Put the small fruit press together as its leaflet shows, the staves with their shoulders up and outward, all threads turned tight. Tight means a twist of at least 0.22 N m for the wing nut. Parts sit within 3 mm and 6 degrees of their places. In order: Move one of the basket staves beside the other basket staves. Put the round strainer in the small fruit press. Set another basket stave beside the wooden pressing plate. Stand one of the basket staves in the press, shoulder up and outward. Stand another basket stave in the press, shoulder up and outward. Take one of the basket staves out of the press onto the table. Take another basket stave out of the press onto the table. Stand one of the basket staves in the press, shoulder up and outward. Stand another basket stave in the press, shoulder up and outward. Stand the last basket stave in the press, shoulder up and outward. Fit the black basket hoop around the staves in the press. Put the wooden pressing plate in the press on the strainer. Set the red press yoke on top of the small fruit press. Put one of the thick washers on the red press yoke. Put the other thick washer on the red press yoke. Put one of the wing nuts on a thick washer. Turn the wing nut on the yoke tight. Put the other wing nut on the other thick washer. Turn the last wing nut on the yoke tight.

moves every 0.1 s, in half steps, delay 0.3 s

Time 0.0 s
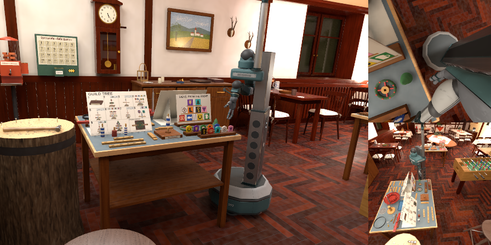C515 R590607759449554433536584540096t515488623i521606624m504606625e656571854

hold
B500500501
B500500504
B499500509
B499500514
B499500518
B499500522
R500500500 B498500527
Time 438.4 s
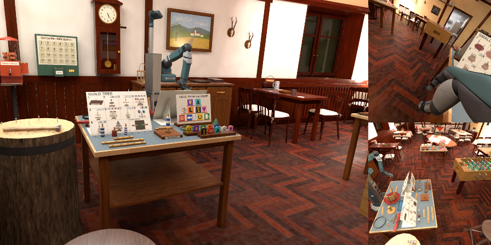C515 R524625915521597511544500410019t515523625i515570626m506544574e500487926

B432500499
B430500499
B428500499
B428500500
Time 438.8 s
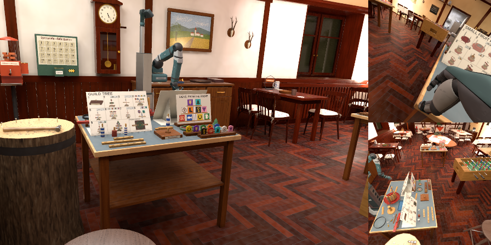C515 R500625903521597511544500410019t515523625i515570626m506544574e475487914

B429500500
B431500499
B435500499
B438500499
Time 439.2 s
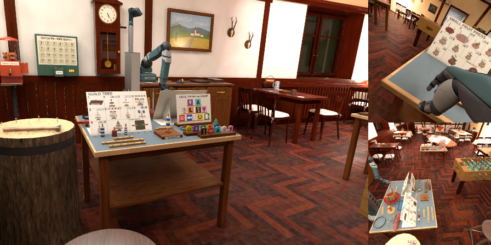C515 R472625889521597511544500410019t515523625i515570626m506544574e448487900

B442500499
B448500499
B454500500
B461500500
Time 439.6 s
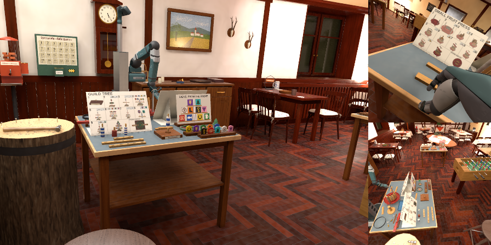C515 R447625876521597511543500410019t515523625i515570626m506544574e424487887

B469500500
B476500500
B484500500
B492500500
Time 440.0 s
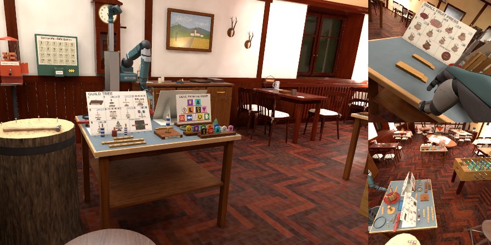C515 R430625868522597511543500410019t515523625i515570626m506544574e408487880

hold
hold
hold
hold
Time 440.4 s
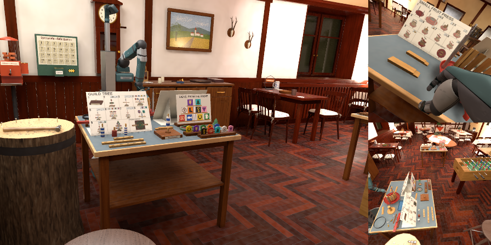C515 R425625865522597511543500410019t515523625i515570626m506544574e404487878

R522500480
R545500460500498500500
R561500443499496503500
R568498435
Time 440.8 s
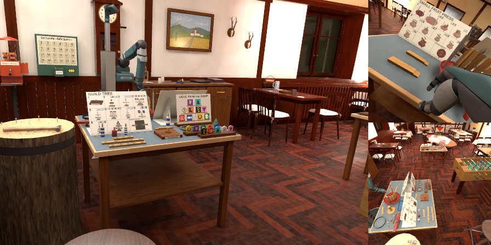C515 R425625865521597511543500410019t515523625i515570626m506544574e404487878

R572498433498496501500
R574498432
R574500432498498501500
R568498435498498501500
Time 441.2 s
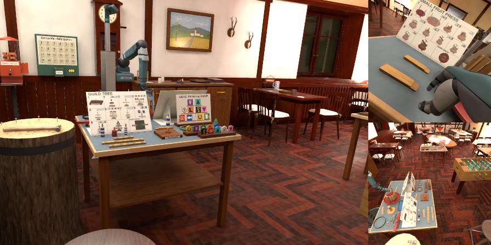C515 R439625852520597511545501411019t515523625i515570626m506544574e405487878

R553498449498498501500
R538498464
R522500478
R513500487
